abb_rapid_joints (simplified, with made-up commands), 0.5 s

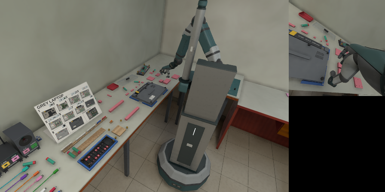R joints -63 33 135 -26 2, 245 407 974, -1 3 -100, 48 88 2, 34, tips 16 13 110, 16 80 111, 6 44 74. Torso joints 771. Base. Camera -1148 66 1737, 76 29 -58, 40 -92 5
MoveAbsJ [-63.5,33.1,134.7,-26.1,2.3], v10, fine, tool0;
g_MoveTo 34.0;
Set_thumb [15.8,13.1,109.5];
Set_index [15.6,80.3,110.7];
Set_middle [6.5,43.9,74.0];
Set_torso [771.1];
Set_base [0.0,0.0,0.0];

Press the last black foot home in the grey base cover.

Stop;
